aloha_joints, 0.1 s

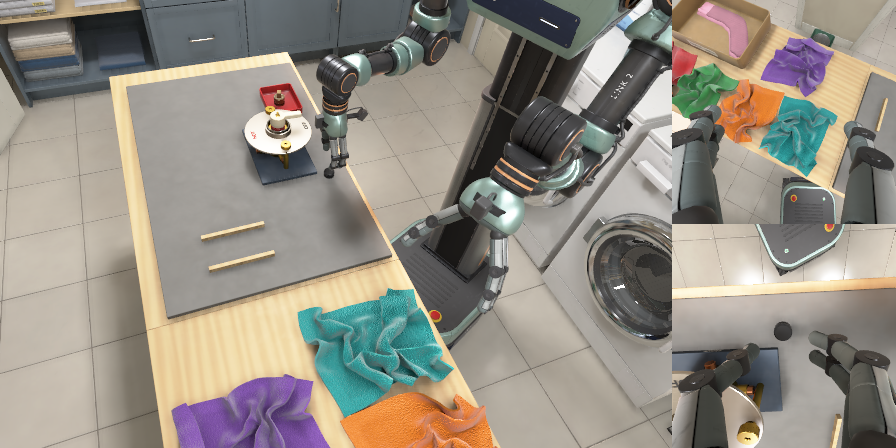R joints -9 1 111 1 -101 -67, 364 -240 87, 0 0 -100, 39 92 0, 53, tips 0 -35 146, 12 34 147, -12 35 147. L joints 24 0 113 0 -102 90, 603 240 349, 58 0 -82, 0 -100 0, 126, tips 0 75 145, 12 -74 147, -12 -74 147. Torso joints 861. Base. Camera 1025 380 933, -47 -41 -78, -72 69 7
[0.421, 0.006, 1.973, 0.005, -1.774, 1.573, 1.00, 0.000, 0.075, 0.145, 0.012, -0.074, 0.147, -0.012, -0.074, 0.147, -0.163, 0.015, 1.931, 0.019, -1.771, -1.166, 0.42, 0.000, -0.035, 0.146, 0.012, 0.034, 0.147, -0.012, 0.035, 0.147, 0.861, 0.000, 0.000, 0.000]

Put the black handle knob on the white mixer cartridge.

[0.420, 0.007, 1.973, 0.006, -1.774, 1.573, 1.00, 0.000, 0.075, 0.145, 0.012, -0.074, 0.147, -0.012, -0.074, 0.147, -0.171, 0.018, 1.863, 0.022, -1.693, -1.165, 0.43, 0.000, -0.036, 0.146, 0.012, 0.035, 0.147, -0.012, 0.035, 0.147, 0.861, 0.000, 0.000, 0.000]
